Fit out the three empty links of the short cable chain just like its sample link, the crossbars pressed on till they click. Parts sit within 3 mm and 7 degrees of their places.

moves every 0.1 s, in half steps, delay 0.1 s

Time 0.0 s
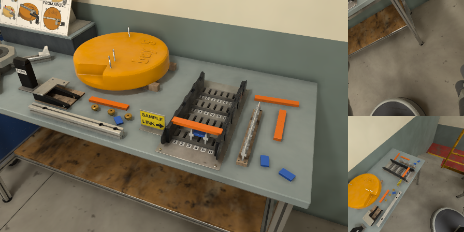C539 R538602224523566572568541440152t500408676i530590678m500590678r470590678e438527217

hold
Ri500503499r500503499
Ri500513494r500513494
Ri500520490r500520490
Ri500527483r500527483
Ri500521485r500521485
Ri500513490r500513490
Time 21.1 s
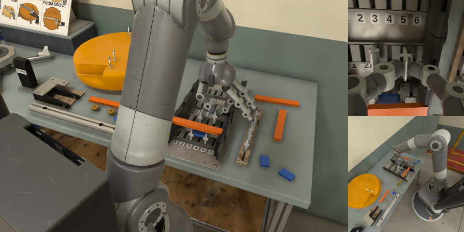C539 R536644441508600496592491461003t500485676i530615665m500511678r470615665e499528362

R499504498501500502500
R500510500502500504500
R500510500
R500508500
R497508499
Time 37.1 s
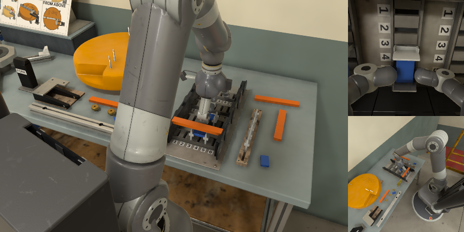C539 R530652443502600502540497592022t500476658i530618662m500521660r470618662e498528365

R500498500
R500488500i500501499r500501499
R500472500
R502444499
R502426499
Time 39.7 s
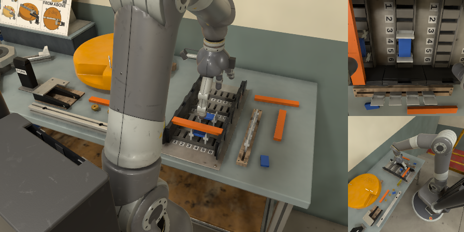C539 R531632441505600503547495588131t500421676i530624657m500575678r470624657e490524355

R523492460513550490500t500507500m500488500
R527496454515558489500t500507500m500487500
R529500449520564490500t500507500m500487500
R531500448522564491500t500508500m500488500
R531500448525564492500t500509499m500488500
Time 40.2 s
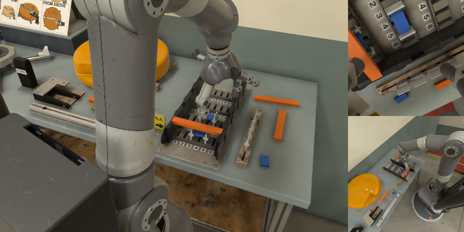C539 R539631429518598513584478550101t500431676i530624657m500556678r470624657e480522342

R531500448526564494500t500509499m500488500
R529500449528562495500t500510500m500488500
R530500451529558497500t500510500m500488500
R529500454528556499500t500510500m500488500
R524502460526550500500t500510500m500488500
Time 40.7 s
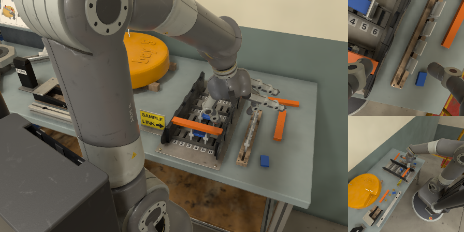C539 R548631416532592523595470488070t500444676i530624657m500538678r470624657e470523331

R520502466523540499500t500512500m500488500
R514500477516526498500t500512500m500488500
R509498485510516498500t500512500m500490500
Rt500512500m500495500
Rt500512500m500497500
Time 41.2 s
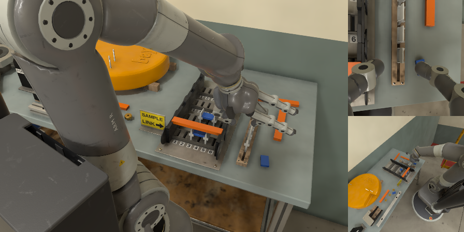C539 R552631409540587528586474457037t500460676i530624657m500520678r470624657e464524327

Rt500512500
Rt500512500
Rt500501500m500498500
Rt500506498i500497503m500488496r500497503
R500502500499500503500t500504500i500500499m500501500r500500499
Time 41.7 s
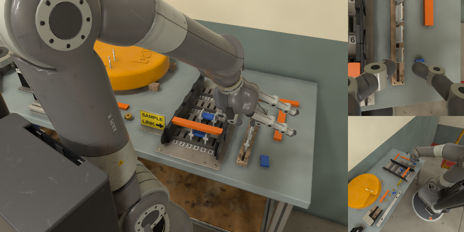C539 R552631409540587528586474457021t500473676i530624657m500518678r470624657e464524327

R503506503494500507500m500503501
R509514507486500514500t500503501
R518530512476502525500t500504499i500502498m500494498r500502498
R522540517470502532500t500502500m500501500
R523548519468502533500i500503497r500503497
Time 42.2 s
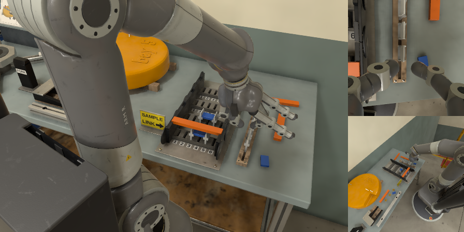C539 R554636411527595515589481459012t500479675i530619662m500515677r470619662e480522340

R519556514473500528500i500503497r500503497
R513560510481500521500t500504501i500506495m500497501r500506495
R508544503489500511500t500504500
R502520499t500505500m500495500
R497506499t500505500m500494500
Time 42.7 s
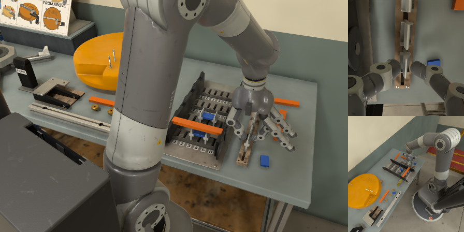C539 R558649413507600496592492461009t500482676i530623659m500515678r470623659e498526354

R498502501t500505500m500494500
Rt500505500m500494500
Rt500502499i500499500m500496498r500499500
Ri500497502r500497502
Ri500497502r500497503
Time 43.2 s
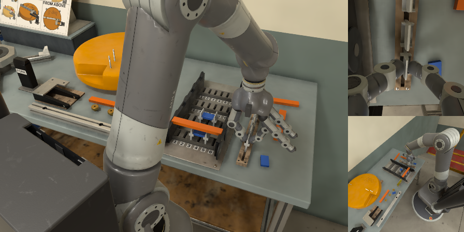C539 R557650413508600497592492461002t500486676i530622660m500511679r470622659e497525354

R500498500i500499500
R500488500
R500474500r500501499
R502446499
R501422502
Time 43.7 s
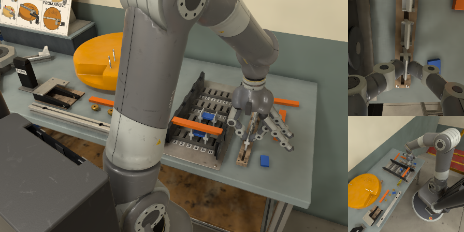C539 R557646413508600497592492462003t500485676i530614666m500511678r470618663e495525352

R493420514
R485434532
R475462560
R461486585
R455498601
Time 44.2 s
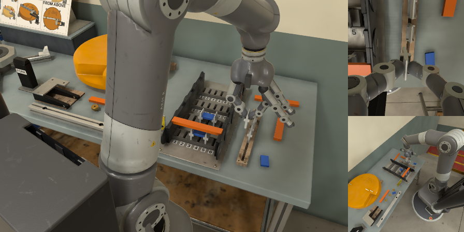C539 R553629422508600497592491461003t500485676i530614666m500511678r470616664e493524353

R453500606
R452500609e534520555
R451504607
R454516603
R455530596
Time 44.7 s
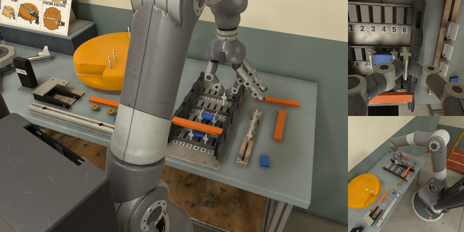C539 R540629452508600496592491461003t500485676i530614666m500511678r470616664e501530369

R467554572
R479568548
R491554521
R498530505
R501512497
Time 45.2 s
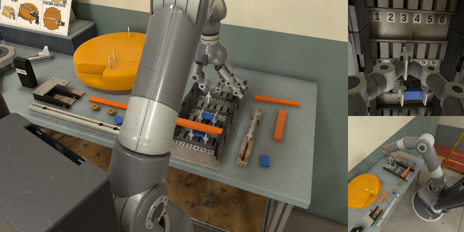C539 R533643466508600496592491461003t500485676i530614666m500511678r470616665e505537381

hold
hold
hold
R501506497
R501510497501500502500
